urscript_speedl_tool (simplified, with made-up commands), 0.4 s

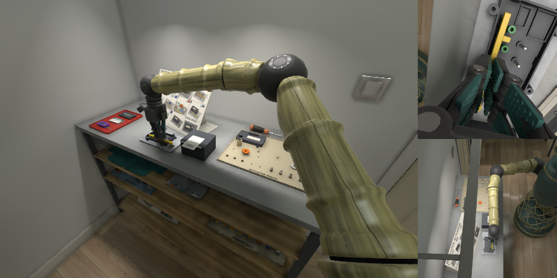R -229 433 687, -1 100 0, 49 0 87, 4. Base. Camera 490, 0 55 83, 100 0 0

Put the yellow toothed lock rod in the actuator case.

speedl(in_tool([-0.001, 0.000, 0.009, 0.00, 0.00, 0.00]), a=5)
rq_move(255)
set_base([0.000, 0.000, 0.000])
